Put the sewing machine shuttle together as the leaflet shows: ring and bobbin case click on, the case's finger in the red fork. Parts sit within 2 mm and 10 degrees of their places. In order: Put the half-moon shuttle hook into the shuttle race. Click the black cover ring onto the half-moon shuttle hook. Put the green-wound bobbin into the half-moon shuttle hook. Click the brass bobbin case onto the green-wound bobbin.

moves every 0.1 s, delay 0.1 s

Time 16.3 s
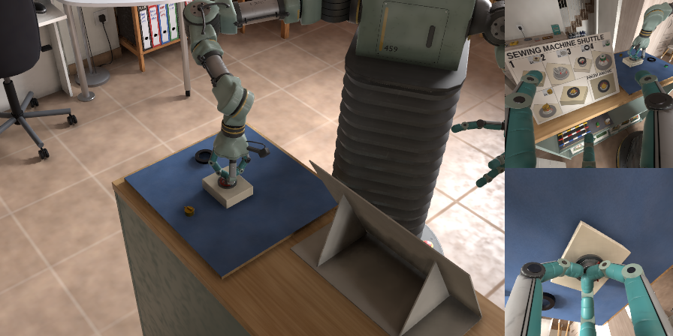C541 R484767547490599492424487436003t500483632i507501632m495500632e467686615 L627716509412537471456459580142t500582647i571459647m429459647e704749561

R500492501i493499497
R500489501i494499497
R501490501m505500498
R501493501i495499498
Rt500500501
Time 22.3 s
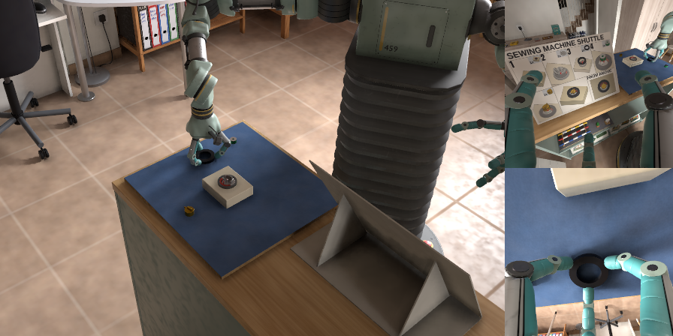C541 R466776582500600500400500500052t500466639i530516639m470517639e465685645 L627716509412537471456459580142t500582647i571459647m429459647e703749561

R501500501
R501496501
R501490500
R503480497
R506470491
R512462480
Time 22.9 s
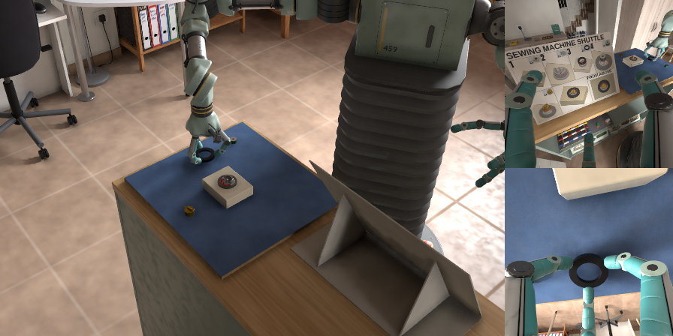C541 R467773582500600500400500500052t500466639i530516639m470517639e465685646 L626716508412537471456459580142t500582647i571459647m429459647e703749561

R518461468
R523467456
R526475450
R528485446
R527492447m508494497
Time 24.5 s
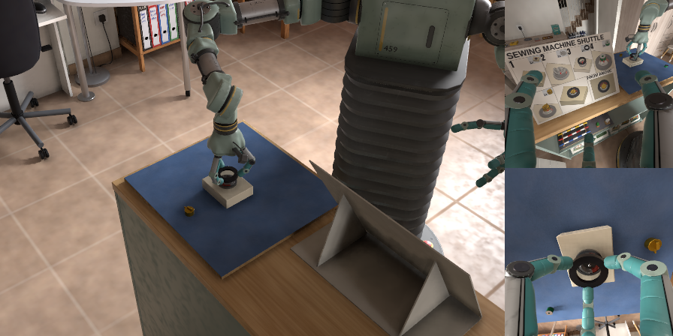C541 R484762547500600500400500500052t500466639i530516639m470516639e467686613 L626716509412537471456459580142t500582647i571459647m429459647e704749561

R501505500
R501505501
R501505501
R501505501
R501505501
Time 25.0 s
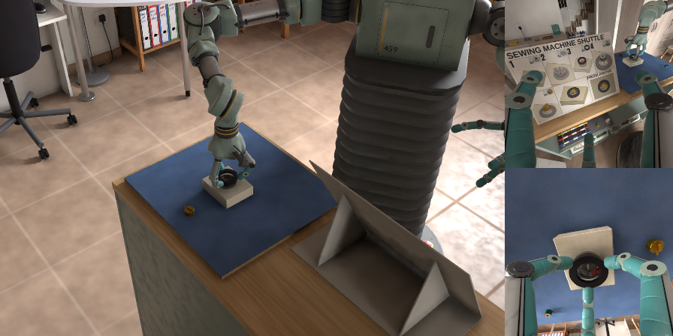C541 R484765547498600501400498500052t500466639i530516639m470516639e467687612 L626716508412537471456459580142t500582647i571459647m429459647e704749561

R501505501
R501504501
R500503501
hold
hold
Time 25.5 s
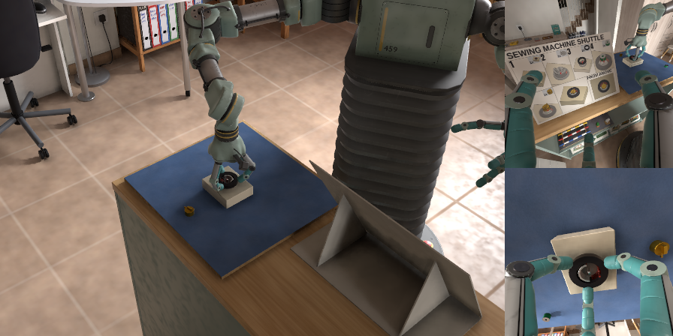C541 R484767547498600501400498500052t500466639i530516639m470516639e467688612 L626716508412537471456459580142t500582647i571459647m429459647e704749561

hold
Rt500511496i487492495m514492495
R501500501t500519491i478487489m523487488
R501502501t500520490i476486487m525486487
R501504501
R501505501
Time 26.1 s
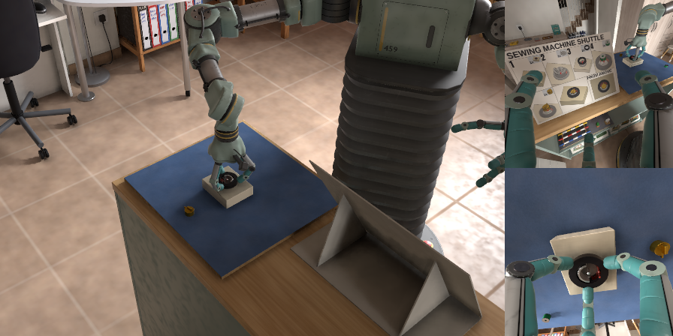C541 R484767547498600501400498500050t500467638i529516639m470516639e467688612 L626716508412537471456459580142t500582647i571459647m429459647e704749561

R500507501i477486488
R500509501
R500510501
R500512501
R500513501t500518493i476487487m525487487
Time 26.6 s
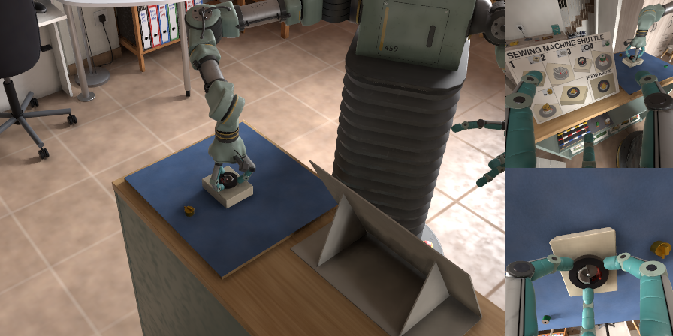C541 R484768547498600500400498500050t500468637i529516638m470516638e468689611 L627716509412536471456459580142t500582647i571459647m429459647e703749561

R500514501
R499500500
R499499501
hold
hold
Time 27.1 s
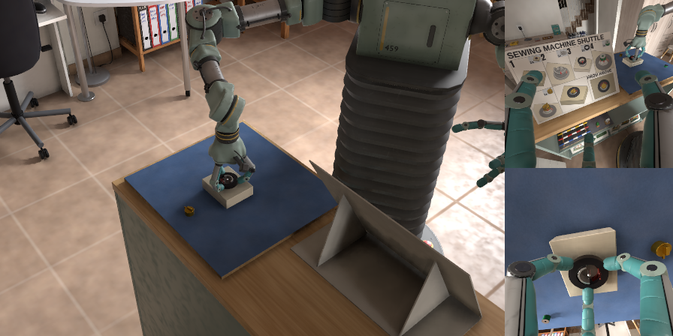C541 R484768546498600501400498500049t500467638i528516637m470515637e468689611 L627716508412536471456459580142t500582647i571459647m429459647e703749561

R500501501
hold
R500500501
R500498501
R500495501
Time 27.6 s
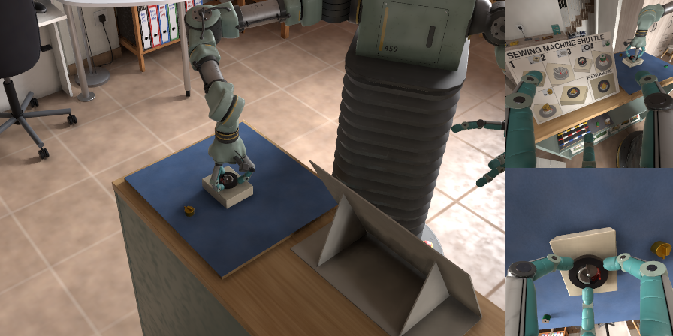C541 R484768547498600501400498500049t500467638i528516638m471515637e468688611 L627716509412537471456459580142t500582647i571459647m429459647e704749561

R500494501
hold
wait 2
R501496501t500510496i487493495m513493495
R500497501t500500499i499500500m500500499
R500496501t500498502i501501502m499501502
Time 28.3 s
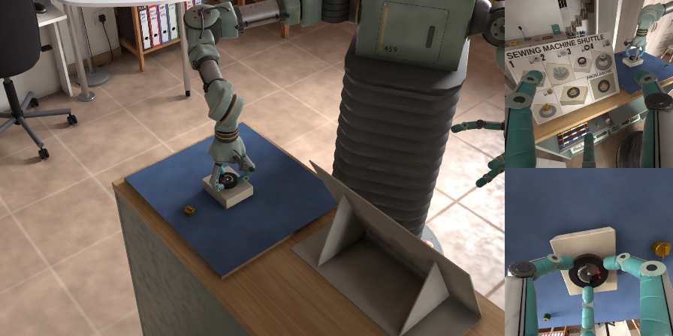C541 R484767547498600501400498500049t500467639i528516638m471515639e467688611 L626716508412537471456459580142t500582647i571459647m429459647e704749561

R501495501t500498503i501501504m498501504
R501486502i501501503m499501504
R501476506499500501500
R502467519496501504500
R503464534493502508500t500498501i501501499m499501499
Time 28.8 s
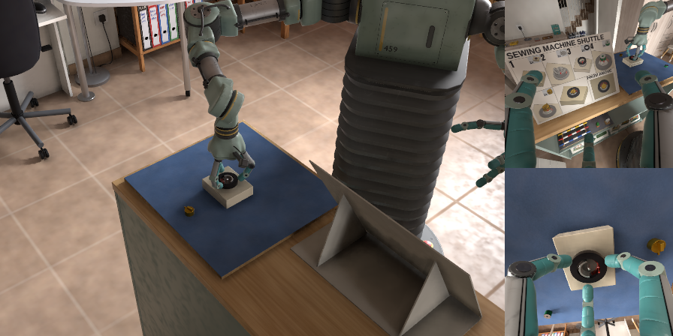C541 R484764547498600501400498500055t500464642i531517642m468516643e467686613 L626716508412537471456459580142t500582647i571459647m429459647e704749561

R504469547489503511500t500497500i502502499m498502499
R505477555487504512500
R505487562488505511500t500498499i502502500m498502499
R505494566490506508500
R504501568495507503500i501501500m499501500
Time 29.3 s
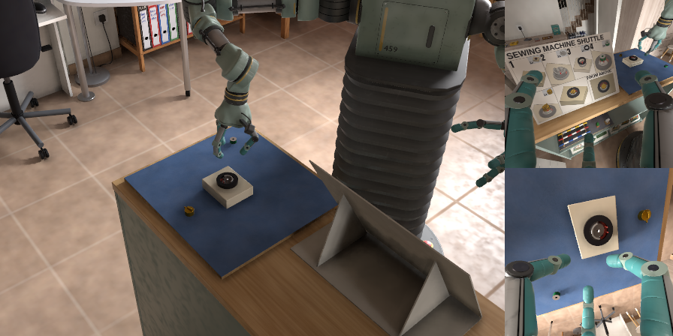C541 R484753562486598488401486504060t500461642i533519641m467518642e464682635 L626716509412537471456459580142t500582647i571459647m429459647e704749561

R504506567500507497500
R503512562506507491500
R503517556510506487500m500501500
R502522545511505486500
R501524535511504487500
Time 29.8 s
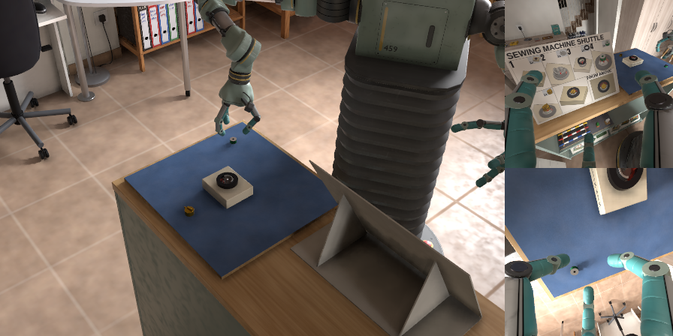C541 R486756590487599489402489515063t500460642i534520641m466519642e468681660 L626716509412537471456459580142t500582647i571459647m429459647e703749561

R501525523508503491500
R501523514505501494500
R501516508
R501508504501500499500
hold
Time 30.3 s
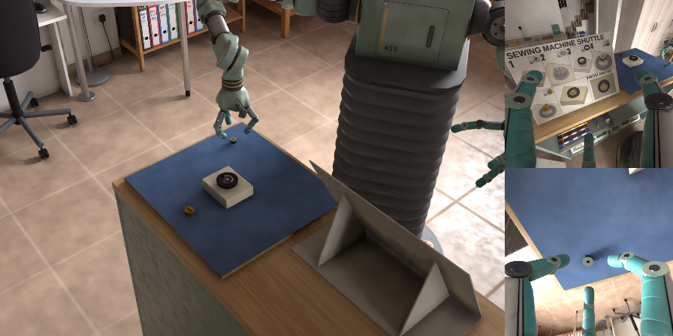C541 R486766600500600500402500517063t500460642i534520641m466520642e469681664 L626716508412537471456459580142t500582647i571459647m429459647e703749561

hold
hold
R500507501t500502498i497498495m503498495
R500515502t500509493i490494491m510494491
R501520502t500512491i490494492m510494492
R501520502i492495495m509495495
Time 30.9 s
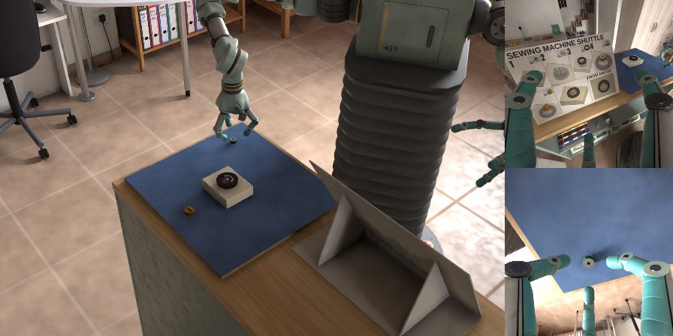C541 R486769601500600500402500518055t500463639i530518637m470518637e469681663 L626716509412537471456459580142t500582647i571459647m429459647e703749561

R501516501i498499499m501499499
R501511501t500502499i498499499m502498499
R501506501t500502500
Rt500496503i493496497m508496497
Rt500502500i499499500m501500500
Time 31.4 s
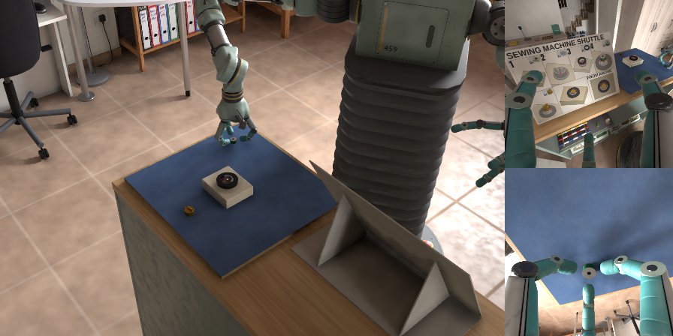C541 R486776601500600500402500517037t500473633i523513632m477513633e468682660 L626716508412537471456459580142t500582647i571459647m429459647e703749561

hold
Rt500503498
hold
Rt500505500i496498501m504498501
Ri496498500m504498500
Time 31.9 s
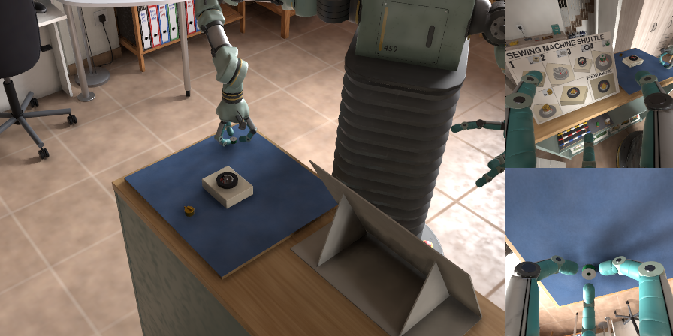C541 R486776601500600500402500517034t500475632i521512632m478513632e468683660 L626716509412537471456459580142t500582647i571459647m429459647e703749561

Rt500505500i496498500m504497500
Rt500504500i495497500m505497500
Rt500503500
Rt500503500i496497500m505497500
Rt500504500i495497500m505497500
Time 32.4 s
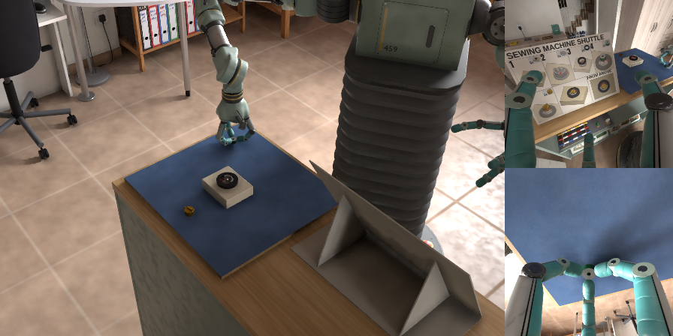C541 R486776601500600500402500517019t500482633i515509633m485509633e468683660 L626716509412537471456459580142t500582647i571459647m429459647e703749561

Rt500504500i495497500m505497500
Rt500500499i498499499m502499499
Rt500502497i496498496m504498496
R501497500t500501498
R501493500i497498497
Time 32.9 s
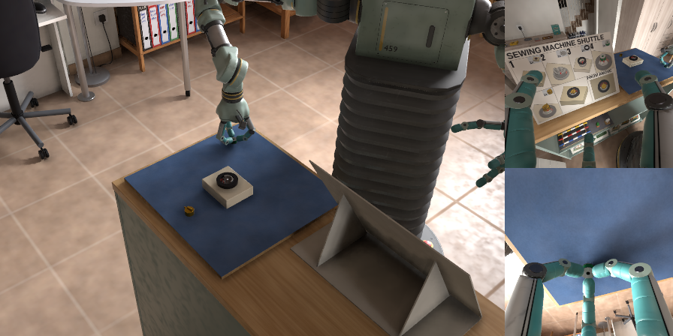C541 R486776601500600500402500518015t500483632i513507633m487507633e468682660 L626716509412537471456459580142t500582647i571459647m429459647e703749561

R501485497500501500500m503498498
R501476493500503500500
R500470485500507500500
R500468476500513499500
R499471469500518500500
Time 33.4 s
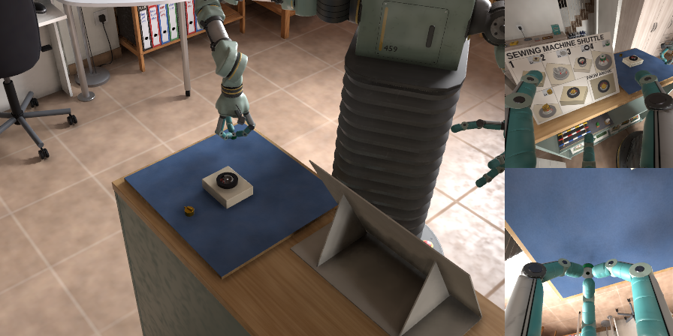C541 R486768598500600500402500522015t500483632i513507632m487507632e468682660 L626716509412537471456459580142t500582647i571459647m429459647e703749561

R500476465500521500500
R500482464500523500500
R500486465500524500500
R500489465500524500500e494500464
R500491466500523500500e494498464
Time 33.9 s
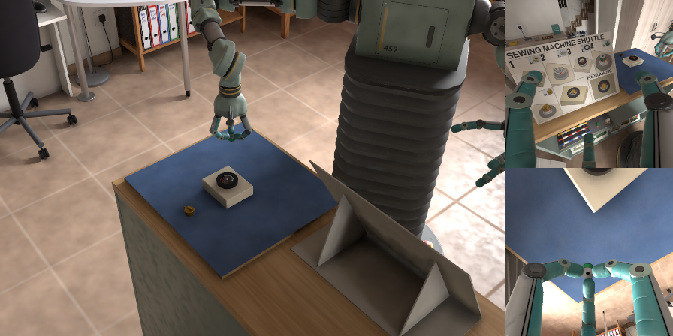C541 R485760584500600500414500550015t500483632i513507632m487507632e466683650 L626716508412537471456459580142t500582647i571459647m429459647e703749561

R499493466500523500500e497500464
R499495466500523500500e497500465
R499496466500524500500e499502465
R500497466499524500500
R500498466499524501500
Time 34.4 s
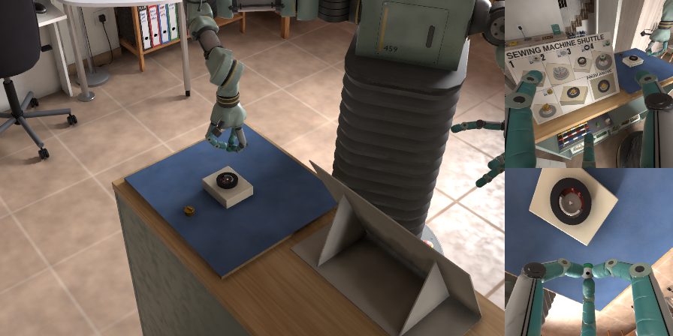C541 R485758569501600500435500576015t500483632i513507632m487507632e464683636 L626716508412537471456459580142t500582647i571459647m429459647e703749561

R500499467499523501500
R500501467500523500500
R499502467500523500500
R499502469500522500500
R500503472500520500500m502498499
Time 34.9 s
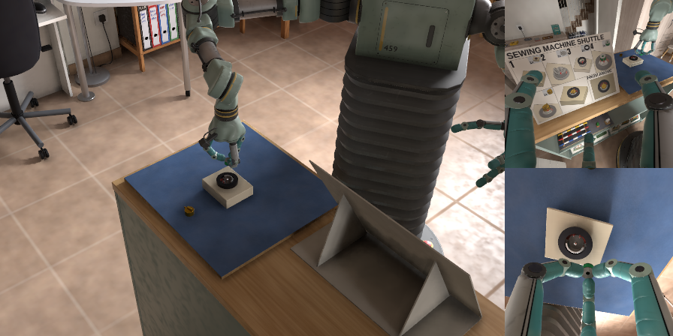C541 R484759555500600500463500593015t500483632i513507632m487507632e465684623 L626716508412537471456459580142t500582647i571459647m429459647e704749561

R500504477499517500500
R500505483499513500500
R500504489499509501500
R501502494
hold
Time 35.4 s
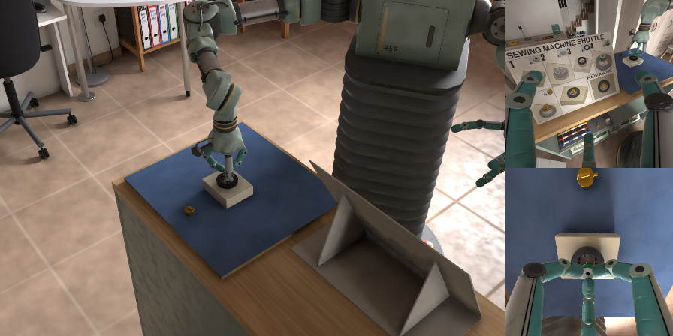C541 R484761547500600500483500599015t500483632i513507632m487507632e467687615 L626716508412537471456459580142t500582647i571459647m429459647e704749561

R501499500500501500500
hold
R500499501t500503498i498498499
hold
hold
R500501501
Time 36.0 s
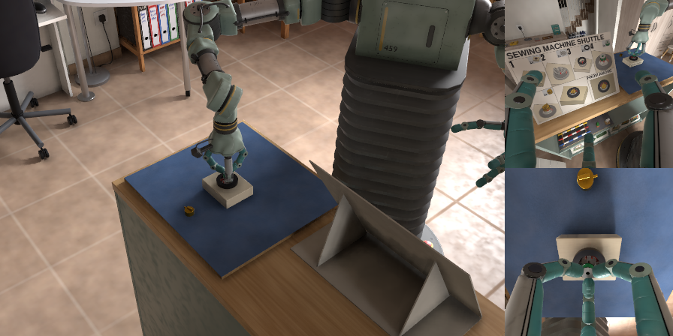C541 R484761547500600500484500599015t500483632i513507632m487507632e467687614 L626716509412537471456459580142t500582647i571459647m429459647e704749562

R500503502
R500505502501500500500
R500505502
R501505501
R501505501
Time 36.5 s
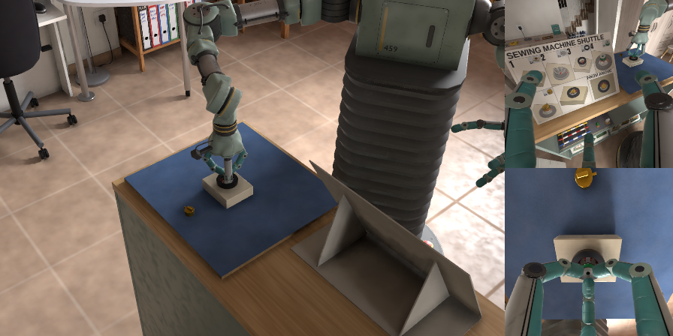C541 R484763547500600500484500599015t500483632i513507632m487507632e467688613 L626716509412537471456459580142t500582647i571459647m429459647e704749561

R501505501
R501505501
R501505501
R501504501
hold
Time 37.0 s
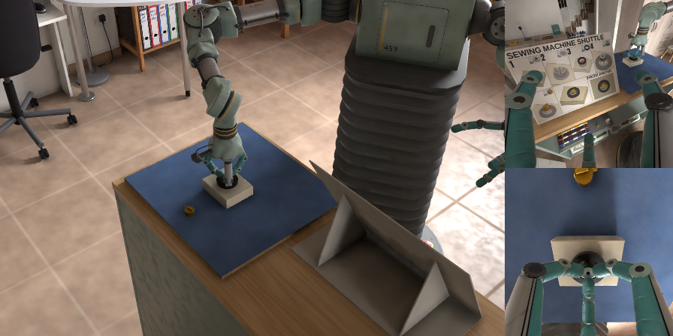C541 R484766547500600501484499599015t500483632i513507633m487507632e467689613 L626716508412537471456459580142t500582647i571459647m429459647e704749561

hold
hold
R500500500t500501499i499499499m501499499
Rt500499500i499500500m500499500
Rt500498500i501501500m499501500
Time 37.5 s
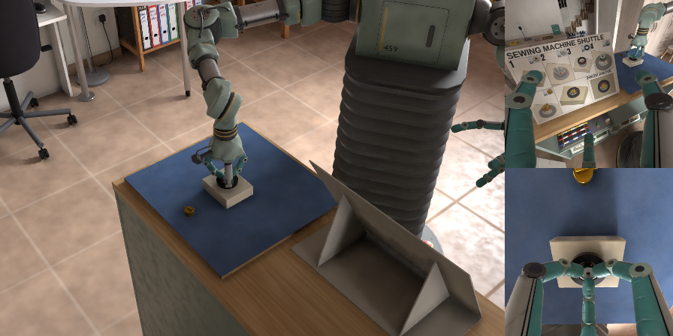C541 R484767547500600501484499599015t500483632i513507633m487507632e467689613 L626716509412537471456459580142t500582647i571459647m429459647e704749561

Rt500497500i503502500m497502500
R501499501t500496500i504502500m496503500
R501496501t500492500i508505500m490506501
R500487501i508505500m488507501
R499476499499501501500
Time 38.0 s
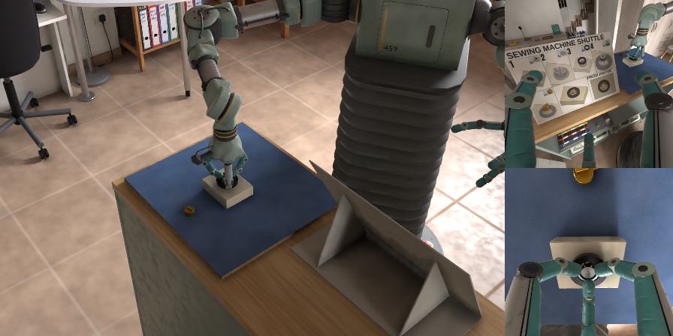C541 R484767547500600501484499599024t500478632i517509633m484509632e467689613 L626716508412537471456459580142t500582647i571459647m429459647e704749561

R496470497495504504500m497502500
R493469494490508507500
R491475493487512509500t500500501
R491481492485515510500
R491487492484516510500
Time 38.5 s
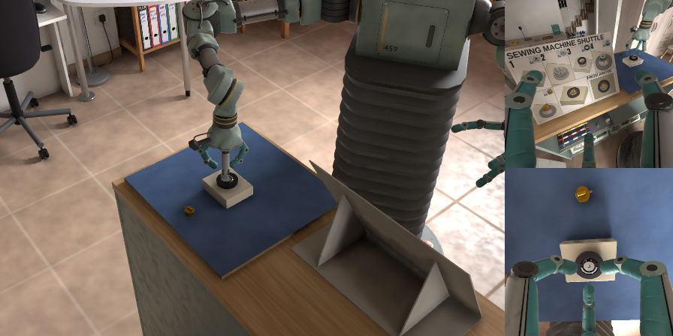C541 R481757545494600492491507599038t500473632i523513633m476514632e466686616 L626716508412537471456459580142t500582647i571459647m429459647e704749561

R491490492483516510500
R491492492483516508500
R491494493483517507500
R491495492483518505500
R490496491484518503500
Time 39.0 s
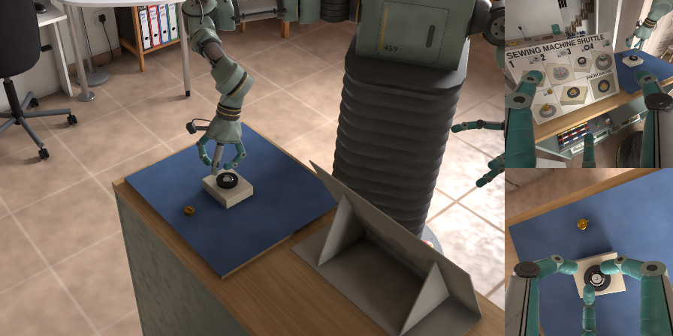C541 R477753541478594474511529595037t500474633i523513633m477514632e465686622 L626716508412537471456459580142t500582647i571459647m429459647e704749561

R489497491485519501500
R488498490486520498500
R488499489488521496500e501504495
R487501489490521493500
R488502488493521491500
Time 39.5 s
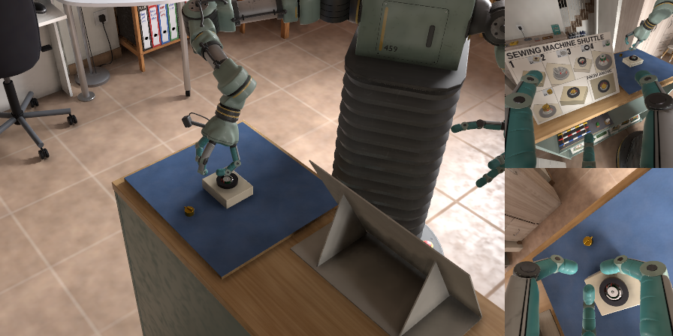C541 R472752536468587463536548580037t500474633i523513633m477514632e465689623 L626716508412537471456459580142t500582647i571459647m429459647e703749561

R488502489496521488500
R488503489499520487500
R488504489502520486500
R489505490505519485500
R490505490506518485500
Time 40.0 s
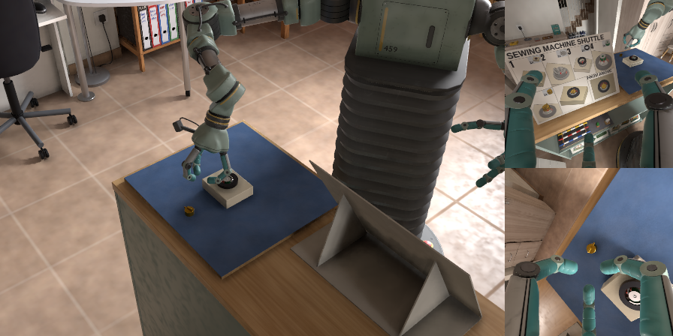C541 R466754532472590467564543563037t500474633i523513633m477514632e466690619 L626716508412537471456459580142t500582647i571459647m429459647e704749561

R490506491508517485500
R491508491509516485500
R491510491511516485500
R492512492512516485500
R493514493512514487500
